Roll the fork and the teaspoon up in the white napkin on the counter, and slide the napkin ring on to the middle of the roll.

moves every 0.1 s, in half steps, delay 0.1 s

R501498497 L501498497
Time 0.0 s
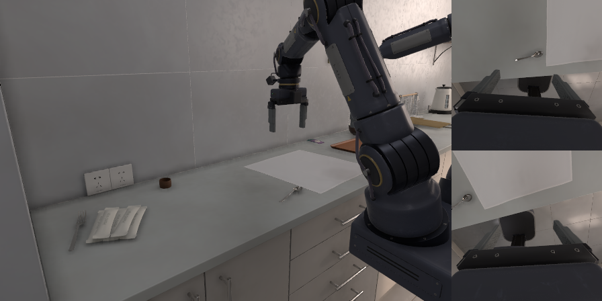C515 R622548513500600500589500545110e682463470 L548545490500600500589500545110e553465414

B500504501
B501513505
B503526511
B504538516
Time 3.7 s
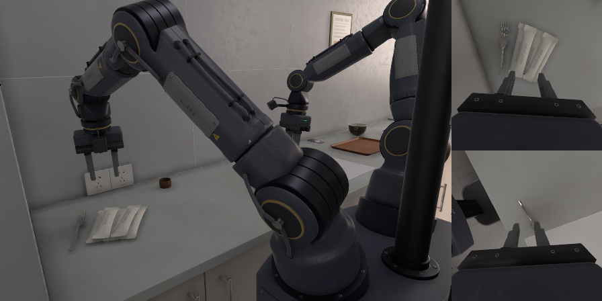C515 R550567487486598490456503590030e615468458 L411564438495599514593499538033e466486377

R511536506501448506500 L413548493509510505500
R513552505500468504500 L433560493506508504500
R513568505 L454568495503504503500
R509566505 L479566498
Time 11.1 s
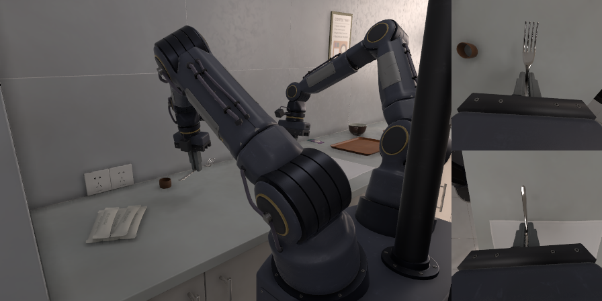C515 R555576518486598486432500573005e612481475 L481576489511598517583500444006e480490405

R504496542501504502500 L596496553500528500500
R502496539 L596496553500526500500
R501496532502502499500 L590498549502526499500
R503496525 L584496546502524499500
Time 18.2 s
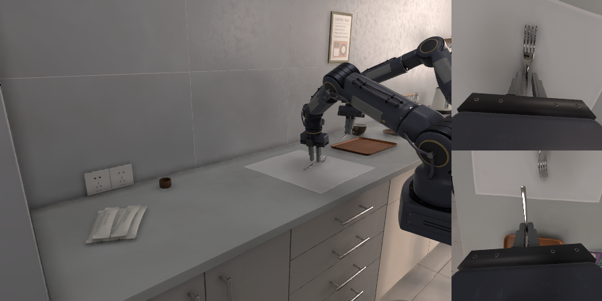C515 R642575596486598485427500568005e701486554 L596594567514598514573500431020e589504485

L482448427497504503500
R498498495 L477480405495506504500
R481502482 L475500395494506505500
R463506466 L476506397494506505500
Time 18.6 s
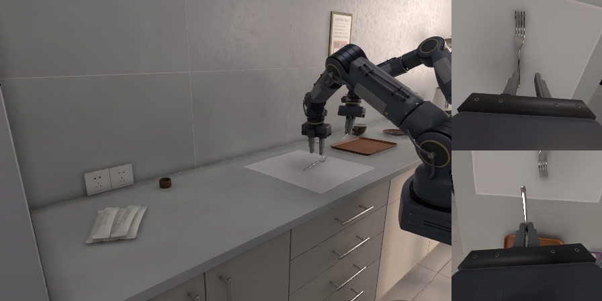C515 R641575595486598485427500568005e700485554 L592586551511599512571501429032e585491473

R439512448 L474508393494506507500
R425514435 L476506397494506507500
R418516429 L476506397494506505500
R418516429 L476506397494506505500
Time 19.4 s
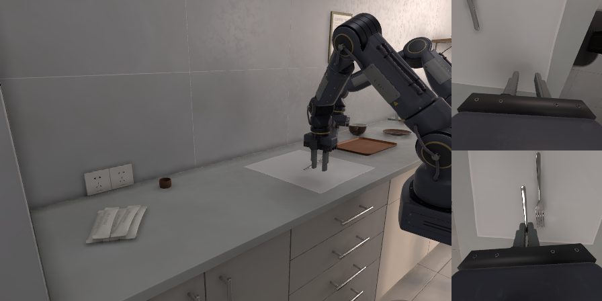C515 R611582570487598485427500568005e680487551 L582589509502600503565501424032e583476448

R429536440 L483504429495504504500
R446552454501502502500 L490502454
R470564472 L496500476498502501500
R491564489
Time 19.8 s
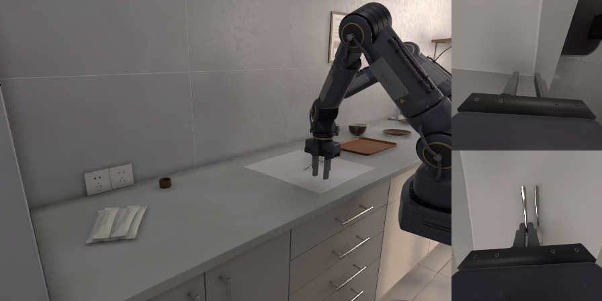C515 R597591558486598485427500569005e669492551 L579590495500600500563500422032e583474442

R502552499500500500500
R503536501500500500511
R502516499
hold
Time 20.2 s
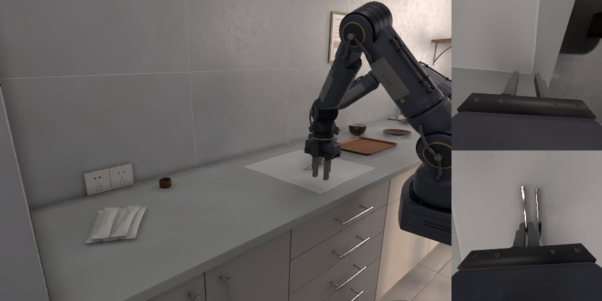C515 R597601558486598485427500569005e666497552 L579590495500600500562500422032e583474442

hold
hold
hold
hold
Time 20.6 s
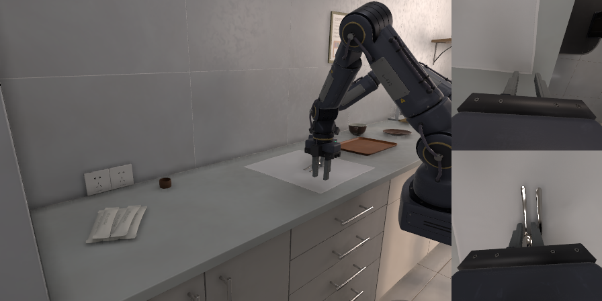C515 R597601558486598485427500569016e666497552 L579590495500600500562500422032e583474442

hold
R503500501 L502500499
hold
hold
L502498499
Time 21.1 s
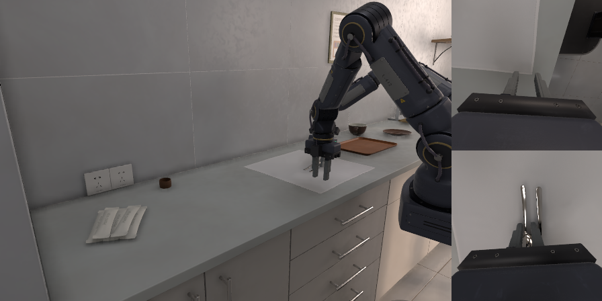C515 R597601558486598485427500569016e666497552 L579590495500600500562500422032e583474442

hold
R502494499
R502472499
R504448498500500500516
R523430496502502499500
R547428492503502497500
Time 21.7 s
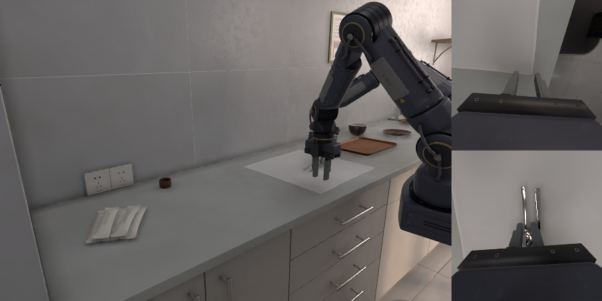C515 R597594558486598485427500569016e670492550 L579590495500600500562500422032e583474442

R575450491506506493500
R596484490507508492500
R605506490507508490500
R607510489507508490500
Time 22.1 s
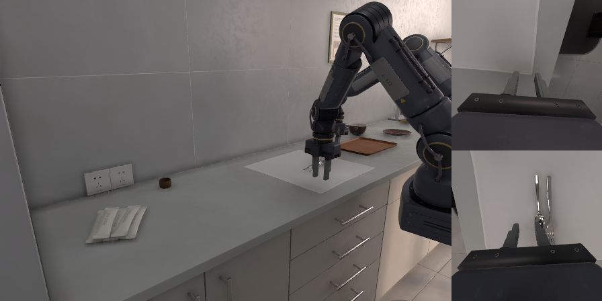C515 R614586556490599491431500572032e682480545 L579590495500600500562500422032e583474442

R604510488507508492500
R608510487507508492500
R604508486507506490500
R598508489507506490500
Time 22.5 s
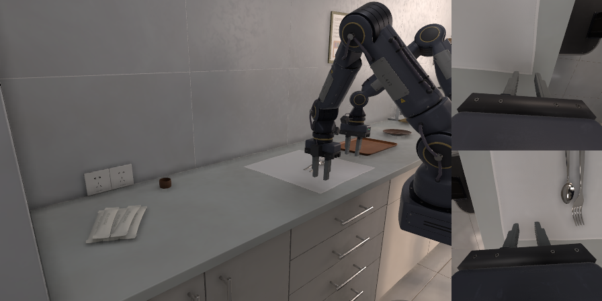C515 R636589554495600496435500576032e692474540 L579590495500600500562500422032e583474442

R579506491506506493500
R554504493505504496500
R526502495
R510500498
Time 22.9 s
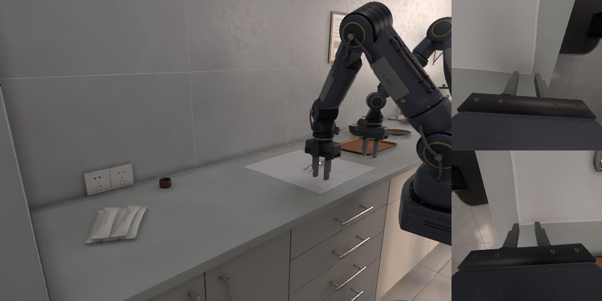C515 R650590553499600500437499578032e698471537 L579590495500600500562500422032e583474442

R502498499499500498500
hold
hold
R498522496 L499522498
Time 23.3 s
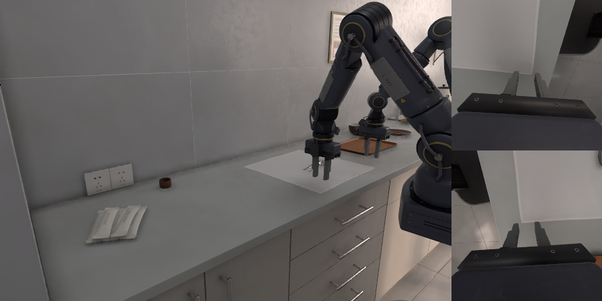C515 R650590553500600500437500578032e697471537 L579590495500600500562500422032e583474442

R498546496 L498544496
R498552496 L497552497
R499542498 L497542497
R499530498 L499530498
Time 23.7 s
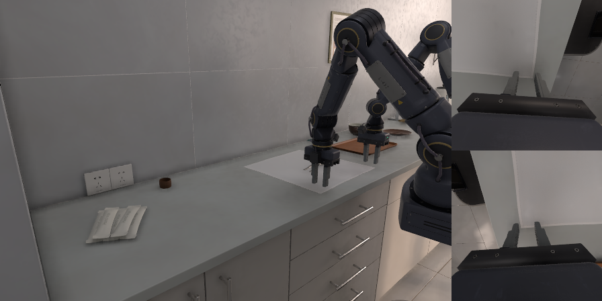C515 R650599552500600499437501578032e691475541 L578598495500600500562500422032e580478448

R501524497 L501524497
R501514497 L501514497
hold
hold
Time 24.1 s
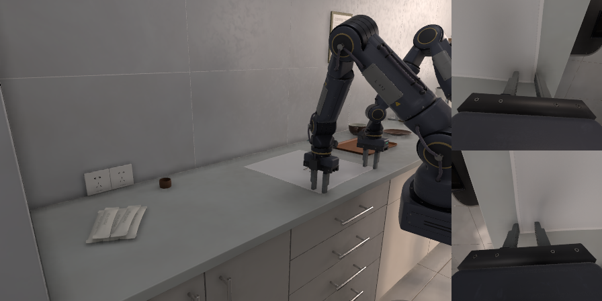C515 R650602552500600500437500578032e689476542 L578602495500600500562500422032e579479450

R502506499500500500490 L501506497500500500490
R502506499500500500490 L501506497500500500490
R502506499500500500490 L501506497500500500490
L502506499500500500490
L502506499500500500490
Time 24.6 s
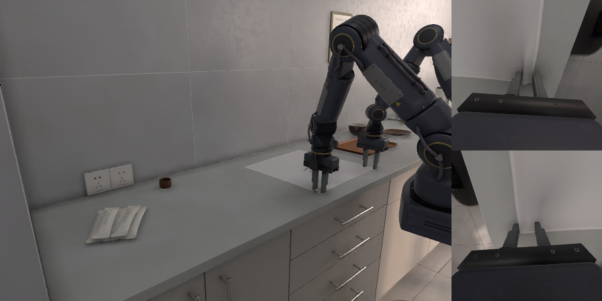C515 R650602552500600500437499578022e689476542 L578602495500600500562500422023e579479450

R502506499498500501490 L502506499500500500490
R501506497498500501490 L501506497500500500493
R503506497500500500490 L501506497500500500493
hold
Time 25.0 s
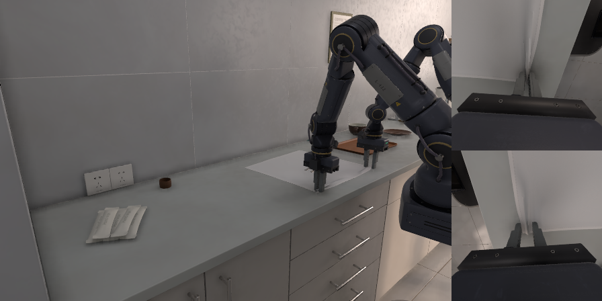C515 R650602552499600500437499578017e689476542 L578602495500600500562500422007e579479450

R504506498499502498494
R504506498499502498494
hold
hold
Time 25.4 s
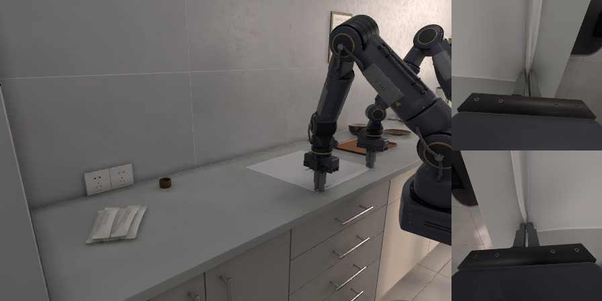C515 R650602552500600500438500578005e689476542 L578602495500600500562500422007e579479450

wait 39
R496482506499498503500 L495484502501498497500
R489456514497496508500 L489464509504496494500
R479424521499496512495 L482444514506494493500
R472408526497494512500 L478436519507494492500
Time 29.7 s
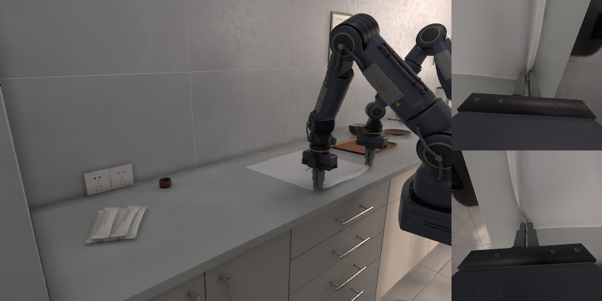C515 R648596555496600499436498577003e696473540 L576597497502600502564500423007e579478444

R458408539498492514500 L470438527507494492500
R445418553500490515500 L463448534507492492500
R431434566503490516500 L455458542507492492500
R429448567503490516500 L455466542506492493500
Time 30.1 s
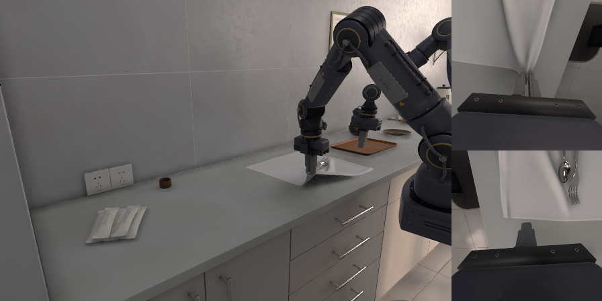C515 R638578564486599498432492573000e702472539 L569585503507599508568501426007e577477439

R456474539 L472482526503494497500
hold
hold
hold
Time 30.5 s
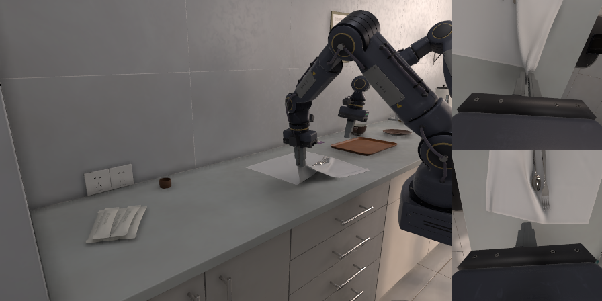C515 R630573571481598498430488571000e700473541 L564582507510599510570500429007e576479440

hold
hold
R501498497
hold
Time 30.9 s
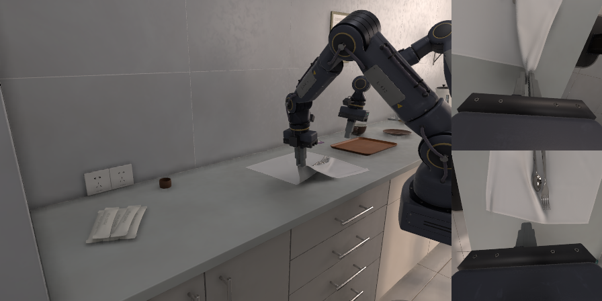C515 R630573571481598499431487571000e700473541 L564582507509599510570500429007e576479440

hold
hold
hold
hold
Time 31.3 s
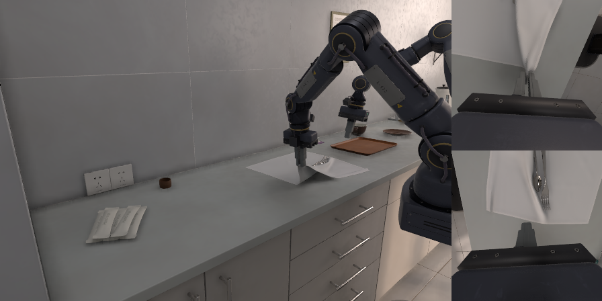C515 R630573571481598499431488571000e700473541 L564582507509599510570500429007e576479440

hold
hold
hold
hold
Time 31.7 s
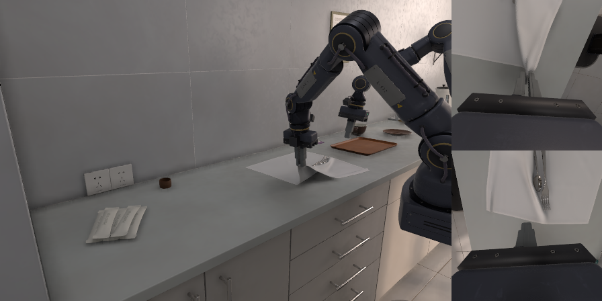C515 R630573571481598499431487571000e700473541 L564582507509599510570500429007e576479440

R507514481500506496534
R516530462500514491500
R522546442499522487500
R527554433500526485500
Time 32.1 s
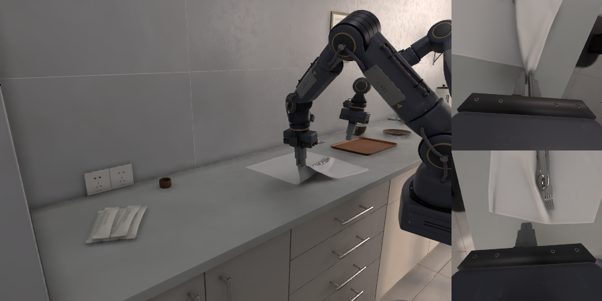C515 R632577566485599500435490575013e698472539 L564582507509599510570500429007e576479440

R527556429499528483500
R525556429499526483500
R523558439498522486500
R521560453500516489500
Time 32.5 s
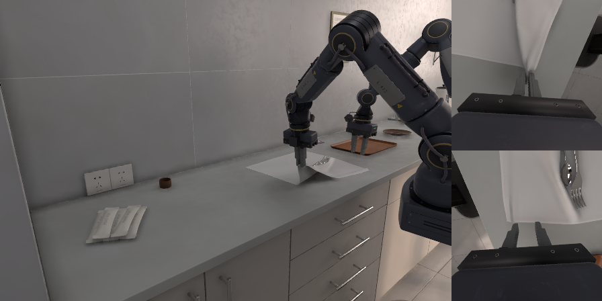C515 R638589552497600500450498586034e689473538 L564582507509599510570500429007e576479440

R516552471 L502498499
R509540485
R504532494
R502526499
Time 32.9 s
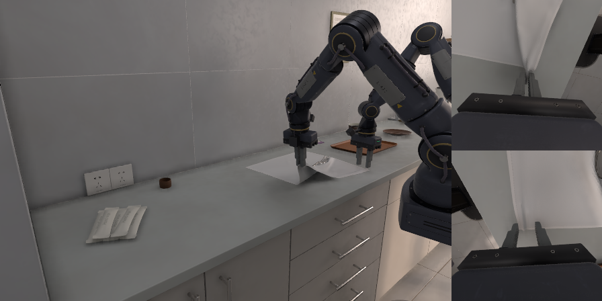C515 R640600546500600500454500589034e682476539 L564582507509599510570500429007e576479440

R500514500
R502504499
hold
R502504499500502500490
R502504499500502500490
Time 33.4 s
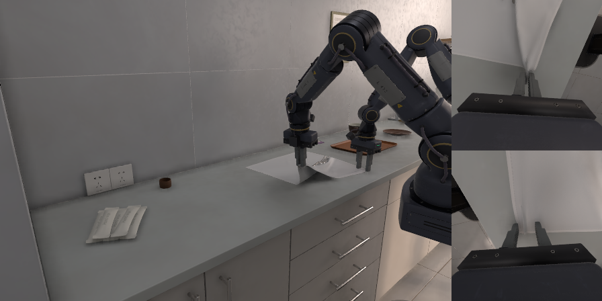C515 R640602547500600500454500589034e681476540 L565582507509599510570500429007e576479440

R502504499500500500490
R502504499500500500490
R502504499500500500490
R502504499500500500490
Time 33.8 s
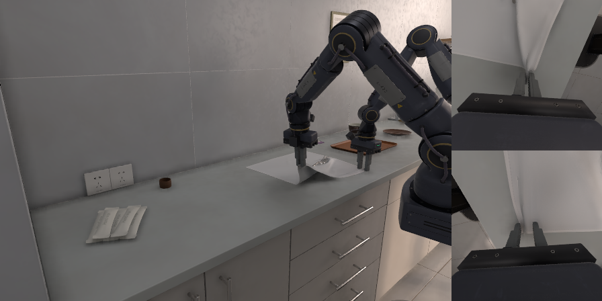C515 R640602546500600500455500589024e681477540 L564582507509599510570500429007e576479440

R502504499500500500490
R502504499500500500490
R502504499500500500493
R502504499500500500493
R502504499500500500493
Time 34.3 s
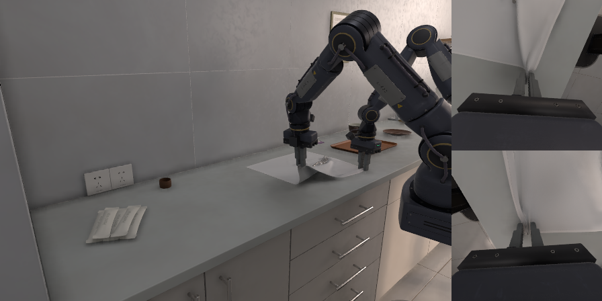C515 R640602546500600500455500589015e681477540 L564582507509599510570500429007e576479440

hold
R503504501500500500495
hold
hold
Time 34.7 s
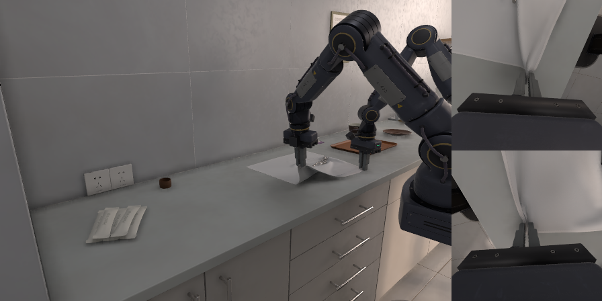C515 R640602547500600500455500589006e681477540 L564582507509599510570500429007e576479440

hold
R504504498
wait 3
R505478511500492504500
R507452525499486507500
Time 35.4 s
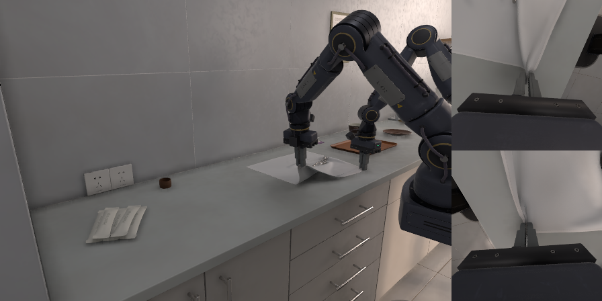C515 R640601547499600500453500588002e682476540 L564582507510599510570500429007e576479440

R503426536500482511500
R498418538500480511500
R490418546499480513500
R478422558499478513500
